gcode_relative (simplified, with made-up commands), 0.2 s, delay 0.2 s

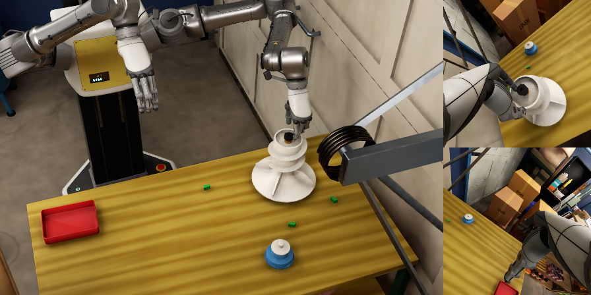R 614 12 527, 0 0 -100, 100 0 0, 104, tips 9 -10 133, 25 112 135, 7 113 135, -11 113 131. L 589 476 228, -21 1 -98, -98 6 21, 27, tips 14 -22 134, 16 -83 135, 7 -47 80, -11 -43 71. Base. Camera 1828 -244 1544, -66 26 -70, 35 94 1

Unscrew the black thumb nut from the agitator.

T2 G91 G1 X-9.6 Y-5.6 Z0.0 A0.0 B0.0 C-1.5 S23.4
T2 M100 (index) 0.1 1.1 0.1
